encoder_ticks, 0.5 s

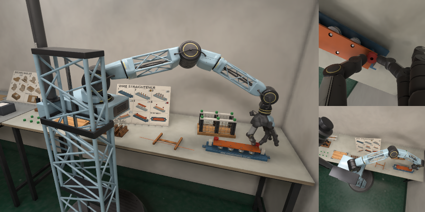R joints 52 72 -37 56 40 63 -30, 402 -818 80, 0 0 -100, 56 -83 0, 21, tips 0 -23 175, 30 104 173, 0 21 177, -30 99 175. Torso joints 576. Base. Camera -694 -687 653, 85 38 -36, 41 -91 2
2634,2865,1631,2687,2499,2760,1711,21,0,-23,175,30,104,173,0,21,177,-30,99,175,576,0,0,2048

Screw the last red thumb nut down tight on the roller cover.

2599,2893,1533,2686,2600,2795,2233,6,0,-12,171,30,109,169,0,1,169,-30,99,175,575,0,0,2048
